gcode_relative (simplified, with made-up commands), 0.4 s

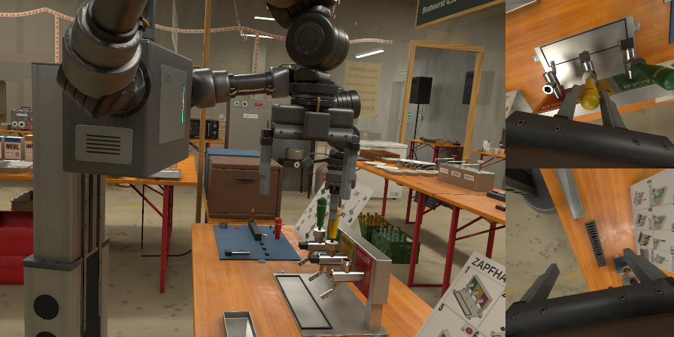R 437 -361 1170, 0 0 -100, 99 17 0, 110. L 541 136 1014, 0 1 -100, 27 96 1, 35. Base. Camera 409 -988 1287, -8 99 -15, 99 9 7

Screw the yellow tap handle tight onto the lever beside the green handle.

T2 G91 G1 X-0.6 Y-0.1 Z-0.5 A-0.1 B0.0 C0.3 S19.5
